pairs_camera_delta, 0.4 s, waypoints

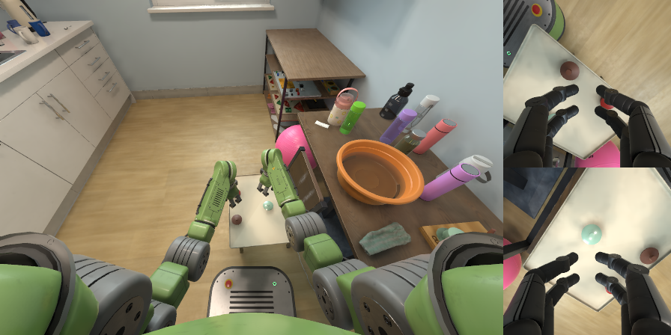R 84 114 891, 0 60 80, -69 58 -44, 24, tips 19 -20 147, 18 20 146, -18 20 147, -18 -20 146. L -104 164 848, -1 60 80, -69 -58 43, 25, tips 18 21 147, 18 -21 147, -18 -21 147, -18 20 147. Base. Head 0 53. Camera 1383, 0 -60 -80

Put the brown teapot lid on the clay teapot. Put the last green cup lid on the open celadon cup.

R: position x=+0 y=+69 z=+60 rotation rx=+0.4 ry=+0.3 rz=+0.3 grip=-1 thumb thumb_x=+0 thumb_y=+0 thumb_z=+0 index index_x=+0 index_y=+0 index_z=+0 middle middle_x=+0 middle_y=+0 middle_z=-1 ring ring_x=+0 ring_y=+0 ring_z=+0 | L: position x=+36 y=+87 z=+50 rotation rx=-0.1 ry=+2.8 rz=+3.6 grip=+1 thumb thumb_x=+0 thumb_y=+0 thumb_z=+0 index index_x=+0 index_y=+1 index_z=+0 middle middle_x=+0 middle_y=+1 middle_z=+0 ring ring_x=+0 ring_y=+0 ring_z=+0 | base forward=+0 left=+0 turn_left=+0.0
